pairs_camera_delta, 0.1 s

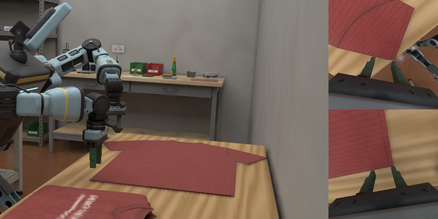R -240 185 1477, -5 99 16, -17 15 -97, 45. L -245 95 1992, -5 98 17, -92 2 -39, 45. Base. Camera 492, 5 -99 -16

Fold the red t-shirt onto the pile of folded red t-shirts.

R: position x=+0 y=+3 z=+0 | L: position x=-1 y=+3 z=+1 rotation rx=-0.5 ry=+0.4 rz=+0.3 | base forward=+0 left=+0 turn_left=+0.0
